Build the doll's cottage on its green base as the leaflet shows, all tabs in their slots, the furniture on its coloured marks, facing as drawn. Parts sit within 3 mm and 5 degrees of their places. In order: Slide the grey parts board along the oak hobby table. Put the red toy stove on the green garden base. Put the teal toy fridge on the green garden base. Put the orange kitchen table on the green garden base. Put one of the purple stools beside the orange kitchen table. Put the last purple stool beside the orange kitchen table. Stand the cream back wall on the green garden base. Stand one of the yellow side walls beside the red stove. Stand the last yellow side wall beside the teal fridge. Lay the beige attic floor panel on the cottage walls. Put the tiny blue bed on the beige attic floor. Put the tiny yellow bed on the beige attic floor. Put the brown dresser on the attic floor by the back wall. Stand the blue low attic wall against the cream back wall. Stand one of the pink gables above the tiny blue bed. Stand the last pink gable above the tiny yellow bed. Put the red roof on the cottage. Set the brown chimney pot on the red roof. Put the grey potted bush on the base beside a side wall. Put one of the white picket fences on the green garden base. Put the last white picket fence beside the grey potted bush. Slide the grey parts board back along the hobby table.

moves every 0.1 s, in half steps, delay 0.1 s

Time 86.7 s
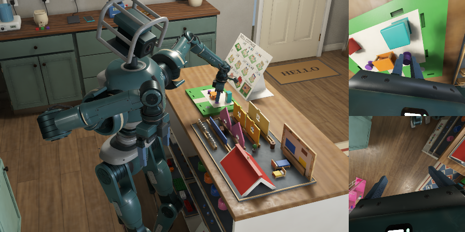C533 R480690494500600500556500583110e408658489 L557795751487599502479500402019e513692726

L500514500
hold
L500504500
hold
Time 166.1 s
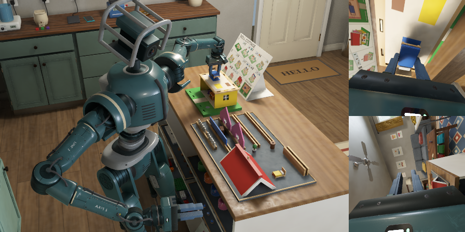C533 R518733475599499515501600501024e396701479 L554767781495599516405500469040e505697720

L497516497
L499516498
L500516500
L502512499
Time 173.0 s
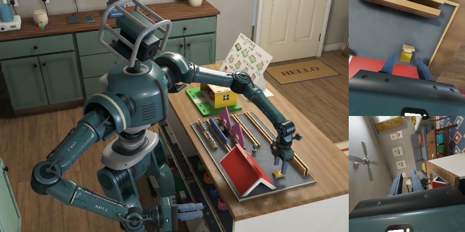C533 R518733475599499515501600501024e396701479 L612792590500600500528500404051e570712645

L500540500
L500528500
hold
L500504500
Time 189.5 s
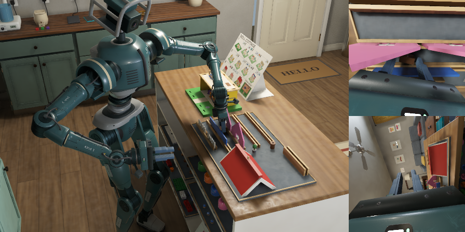C533 R495733550599499515501600501024e373701555 L558796677511599501509500400051e541715746

L500510500
L500504500
hold
L500500500500500500460
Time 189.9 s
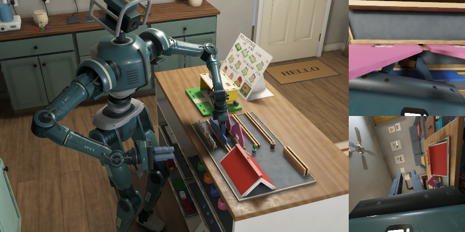C533 R495733550599499515501600501024e373701555 L558798677511599501509500400051e541716746

L500500500500500500460
L500500500500500500460
L500500500500500500460
hold
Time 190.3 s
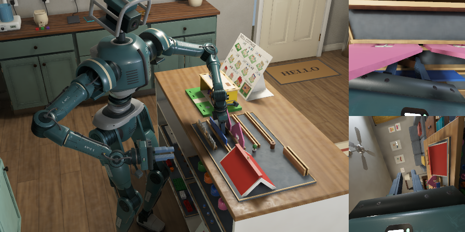C533 R495733550599499515501600501024e373701555 L558798677511599501509500400038e541716746

hold
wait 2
L500484500
L500464500
L500434500
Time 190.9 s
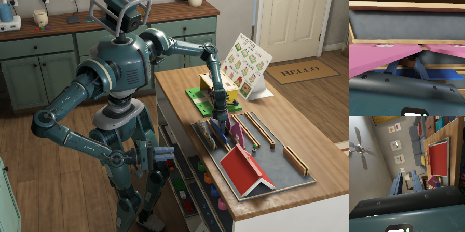C533 R495733550599499515501600501024e373701555 L558795677511599501509500400038e541714746

L500414500
L503398501
L502394504500502500500
L502406514501512502500
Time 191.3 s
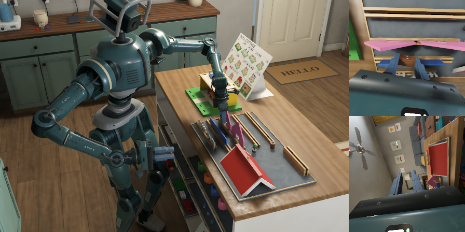C533 R495733550599499515501600501024e373701555 L558772678512599500507499400038e541707751

L505428526503522503500
L508450536503530503500
L507464539503536503500
L506476541503538503500
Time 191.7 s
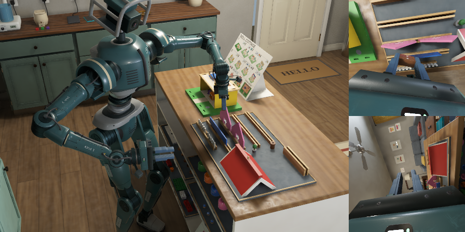C533 R495733550599499515501600501024e373701555 L559761685510600500484502401038e539701758

L507480539503538503500
L508486538502538504500
L508488538502538504500
L507492539503538503500
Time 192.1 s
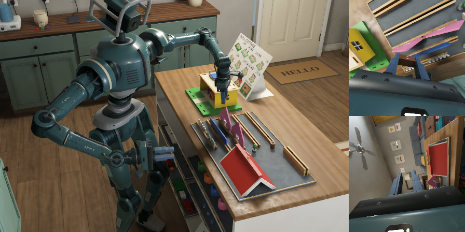C533 R495733550599499515501600501024e373701555 L560759693508600500461503408038e535699764

L506492537503538503500
L506494537502538504500
L508496536501538502500
L505498535501538502500
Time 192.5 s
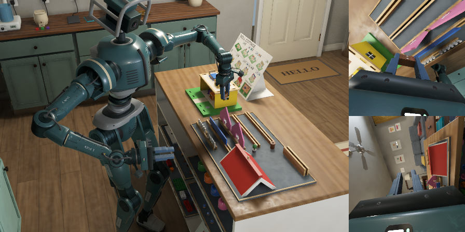C533 R495733550599499515501600501024e373701555 L562757700506600499437503423038e530697770

L505498535503540501500
L506498532501540502500
L506498532502538504500
L506498532502538504500
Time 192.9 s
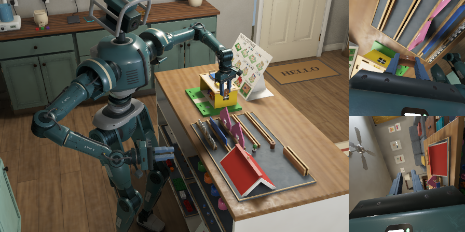C533 R495733550599499515501600501024e373701555 L563757708504600499417503444038e526695774

L506500532501538502500
L506500532501538502500
L506500532501538502500
L506500532501538502500
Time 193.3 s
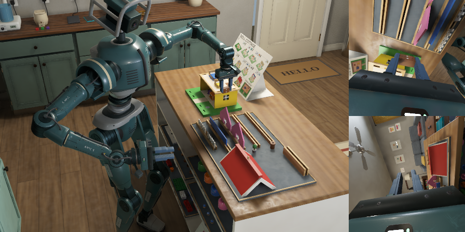C533 R495733550599499515501600501024e373701555 L564757714502600499405502469038e523694778

L504500533499540503500
L504500533499540503500
L506500532499538503500
L506500532501538502500
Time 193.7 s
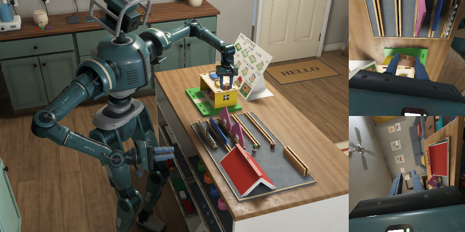C533 R495733550599499515501600501024e373701555 L565757721500600498400500497038e519692781

L505500531499538503500
L504500533499538503500
L506502532498538501500
L506502532498540501500
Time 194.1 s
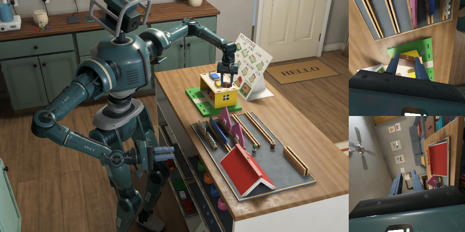C533 R495733550599499515501600501024e373701555 L566757728498600498403499525038e516691783

L505502535499540503500
L505500535499538503500
L506500537498538501500
Re501500502 L508502536498538501500e486502508
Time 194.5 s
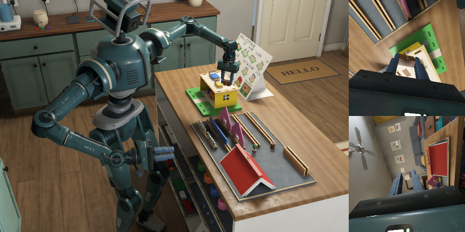C533 R495733550599499515501600501024e373701555 L567757736496600498414498551038e513690785

L506504537499538503500
L508502536498540501500
L505504540496540502500
L507504541496538502500
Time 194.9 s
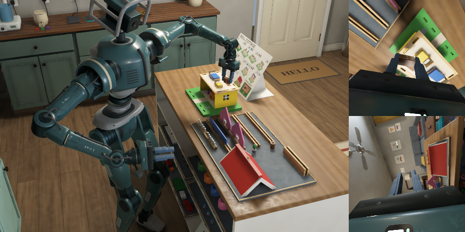C533 R495733550599499515501600501024e373701555 L569758743494600497432498574038e511690786

L506506543499538503500
L506510543498538501500
L507512545496538502500
L507518541496534502500
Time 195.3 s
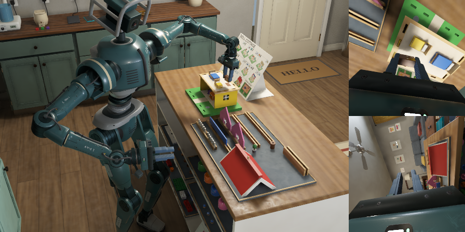C533 R495733550599499515501600501024e373701555 L570760753492600497455499589038e509689787

L506522532498528501500
L505526520500518500500
L501526508500510500500
L501518502
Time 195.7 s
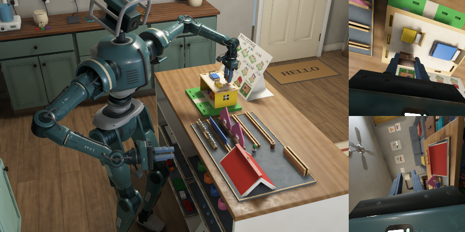C533 R495733550599499515501600501024e373701555 L571766757491600497469500595038e510689787

hold
hold
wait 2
L500506500498500501500
L502514499
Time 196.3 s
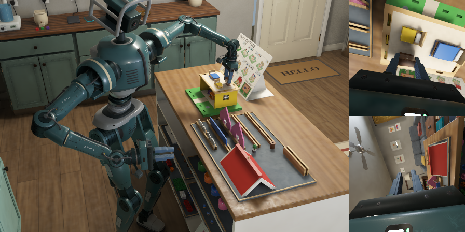C533 R495733550599499515501600501024e373701555 L571766757491600497469500595038e510690786

L503518501
L501516502
hold
hold
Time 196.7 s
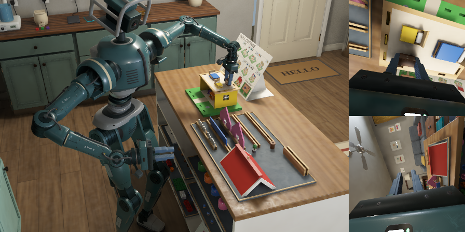C533 R495733550599499515501600501024e373701555 L572769757491600497469500595038e511690786

hold
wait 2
L500506500501502502511
hold
L500504500500500500500
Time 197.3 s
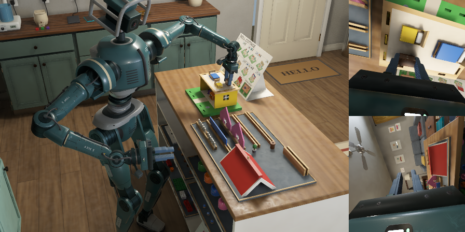C533 R495733550599499515501600501024e373701555 L572769757490599497470500595050e512690786

hold
hold
hold
hold
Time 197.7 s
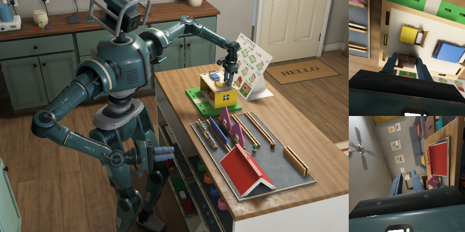C533 R495733550599499515501600501024e373701555 L572769757490599497470500595049e511690786

L500484500
L500466500
L499440498
L500422491500498500474
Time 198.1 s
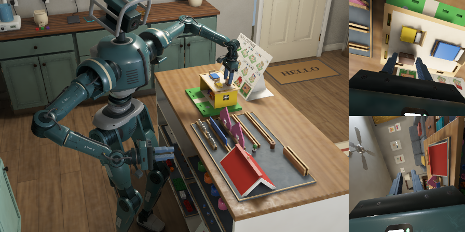C533 R495733550599499515501600501024e373701555 L571762757490599497469500595049e510689787

L495420465500490500500
L488432435502480499500
L484460413504472500500
L484488402504466500500
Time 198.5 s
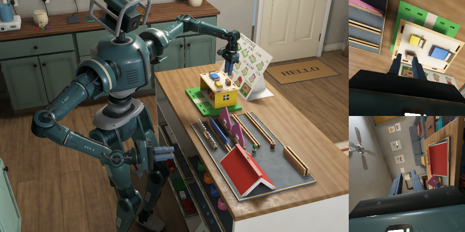C533 R495733550599499515501600501024e373701555 L569749746492600497457499590023e510689786

L484508402503464501500
L485516408502462499500
L485520414504462498500
L485520419504462498500
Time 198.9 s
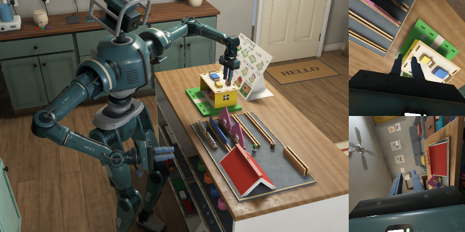C533 R495733550599499515501600501024e373701555 L566752724493600498432497574023e518692781

L487522423502462499500
L488522424501462497500
L488522424503460497500
L488522424504460498500e542512461
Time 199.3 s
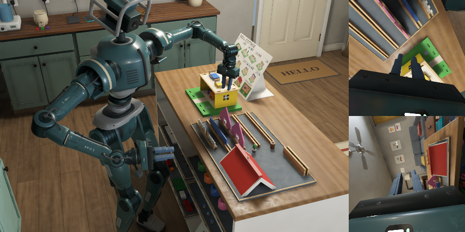C533 R495733550599499515501600501024e373701555 L563756708495600499414497552023e526695774

L488522426502462499500
L488520426501462497500
L487522427501462497500
L486522425502462499500
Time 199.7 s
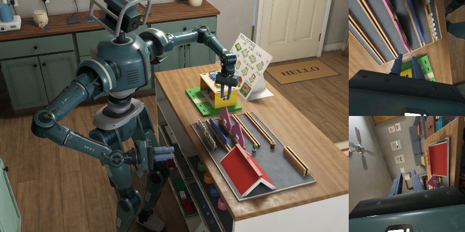C533 R495733550599499515501600501024e373701555 L560761692497600499403498526023e535698764

L487524423502462499500
L487526423501462497500
L486530421501462497500
L487534418501462497500
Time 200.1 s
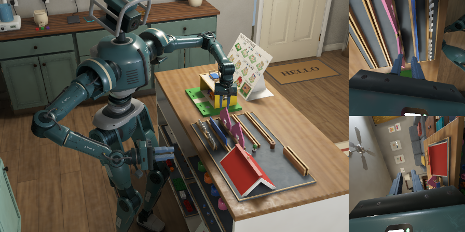C533 R495733550599499515501600501024e373701555 L558766678498600499400498502023e542703751

L485542414501462497500e526524422
L486550416501464497500
L489556432500470496500
L492558453499476498500
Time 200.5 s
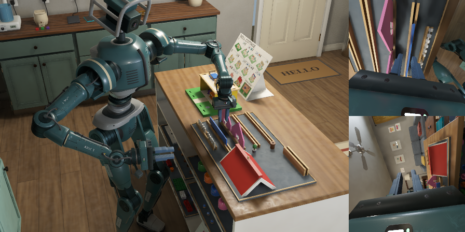C533 R495733550599499515501600501024e373701555 L555778660500600500403501475023e546709734

L496546476499486498500
L498532490499494498500
L499518498
hold
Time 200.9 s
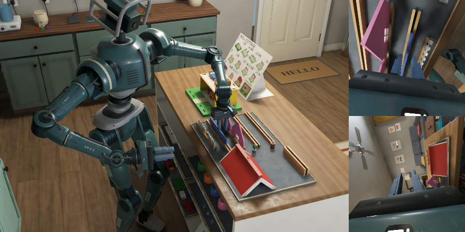C533 R495733550599499515501600501024e373701555 L554784657501600500405501470023e546713730

hold
hold
hold
L500510500
L500520500
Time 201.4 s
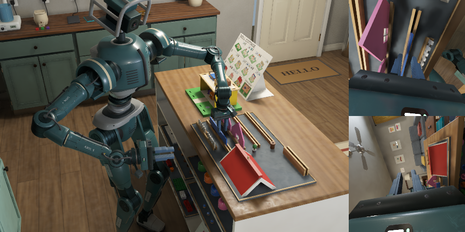C533 R495733550599499515501600501024e373701555 L554785658501600500405501470023e546714731

L500532500
L502538499498500501500
L501534502
L501524502
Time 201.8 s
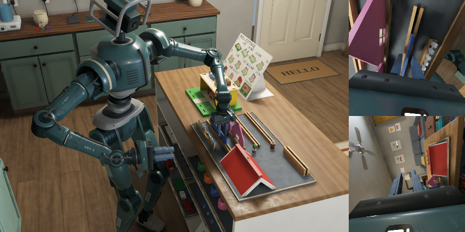C533 R495733550599499515501600501024e373701555 L555792658501600499405500470023e545717730

L500512500
hold
hold
L500500500500500500476
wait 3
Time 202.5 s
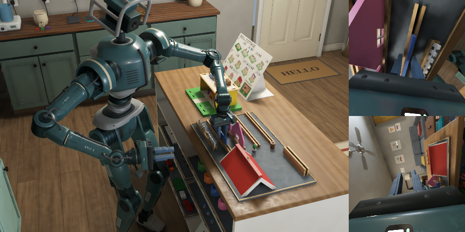C533 R495733550599499515501600501024e373701555 L555793658501600499405500470020e545717730

hold
hold
hold
hold
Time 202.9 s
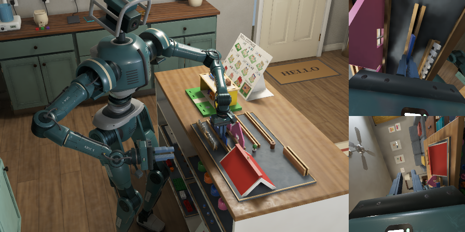C533 R495733550599499515501600501024e373701555 L555793658501600499405500470004e545717730

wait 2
L500484500
L500464500
L500436500
L502418504503498501500
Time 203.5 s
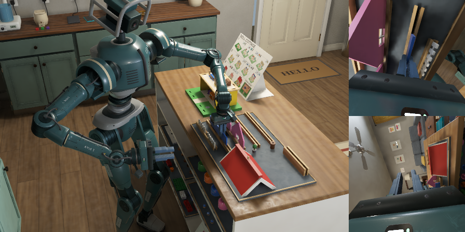C533 R495733550599499515501600501024e373701555 L555788658501600499405500470004e546715731

L503410516501490502500
L503414531500480500500
L505428546500472500500
L507444554501466502500
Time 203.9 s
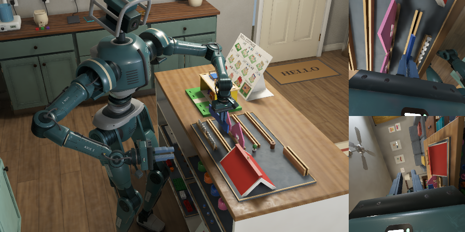C533 R495733550599499515501600501024e373701555 L555770662501600499408500461004e546707738

L508460556501462502500
L509468558503462501500
L508474556503462501500
L508478556500462500500
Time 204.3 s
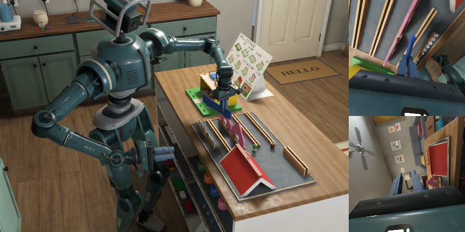C533 R495733550599499515501600501024e373701555 L557761674501600499422500437004e543703749

L505482555500462500500
L505484555500462500500
L506486552501462502500
L508488551501462502500
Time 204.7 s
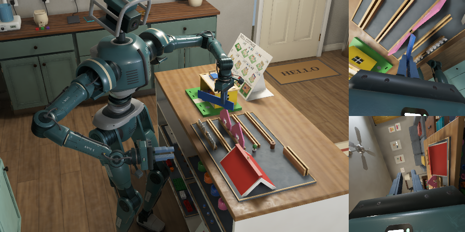C533 R495733550599499515501600501024e373701555 L558758686501600499442500418004e538700760

L508490551501464502500
L505490550500464500500
L505490550502462499500
L506490548502462499500
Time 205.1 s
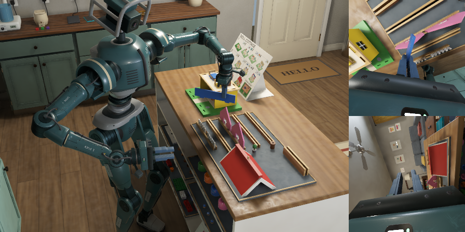C533 R495733550599499515501600501024e373701555 L560755698501600500470500404004e532698768

L506490548501462502500
L506490548501462502500
L506490548500462500500
L505492546500464500500
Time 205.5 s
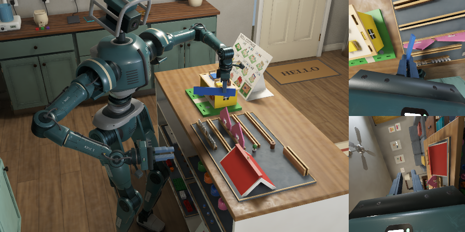C533 R495733550599499515501600501024e373701555 L561753707500600500495500400004e526695774

L505492546500464500500
L505490546500462500500
L506490548500462500500
L505490546500462500500
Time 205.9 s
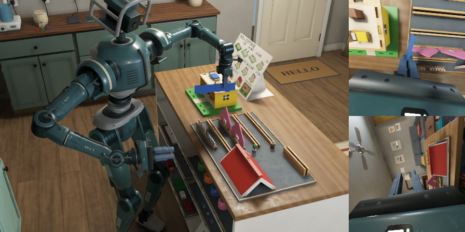C533 R495733550599499515501600501024e373701555 L562751717500600500522500402004e520692780

L507490545501462502500
L508490547503462501500
L506492548502462499500
L504492547500462500500
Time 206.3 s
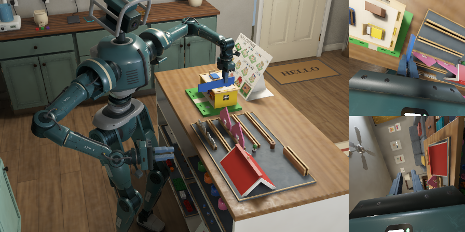C533 R495733550599499515501600501024e373701555 L564749726500600500548500412004e514690784

L504490547500462500500
L506490548500464500500e474496516
L508490547500464500500e477500513
L506490548500462500500e475500513
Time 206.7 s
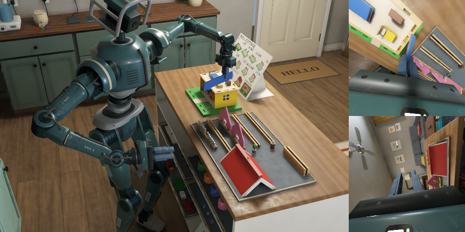C533 R495733550599499515501600501024e373701555 L565747736500600500570500429004e509689787

L504490549501462502500
L506490548500462500500
L507490549500462500500
L508490551502462499500
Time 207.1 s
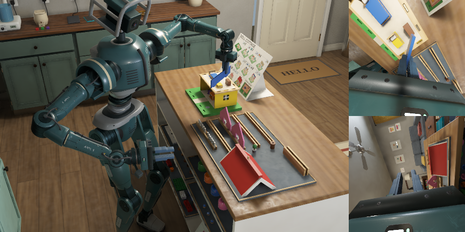C533 R495733550599499515501600501024e373701555 L566745748500600500589500454004e504688789

L507490554502462499500
L507490554500462500500
L506492557500462500500
L506494557500462500500
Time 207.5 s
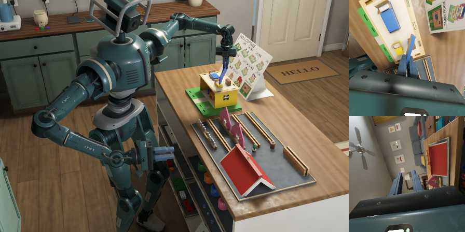C533 R495733550599499515501600501024e373701555 L568743759500600500598500481004e500686791

L508496560500464500500
L508498562500464500500
L508504567502462499500
L509512568502462499500
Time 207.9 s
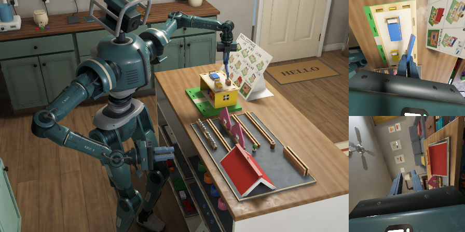C533 R495733550599499515501600501024e373701555 L569743771500600500600500505004e497685792

L508530567502464499500e496504502
L508548560500466500500e500506500
L506562541500478500500e508508499
L503568521
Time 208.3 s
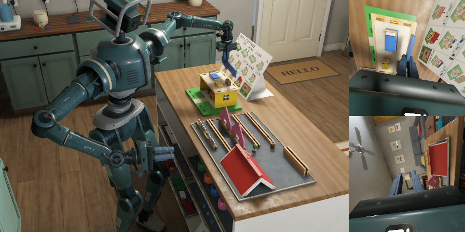C533 R495733550599499515501600501024e373701555 L571752785500600500595500531004e497686792

L502556505
L498538501
L500518500
L500508500
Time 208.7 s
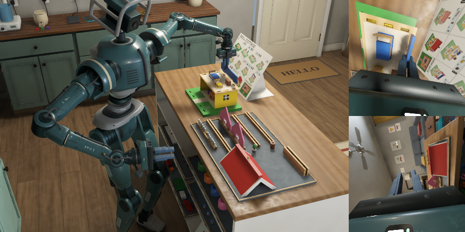C533 R495733550599499515501600501024e373701555 L571761786500600500595500531004e499687791

hold
hold
hold
L500506500
L502514499
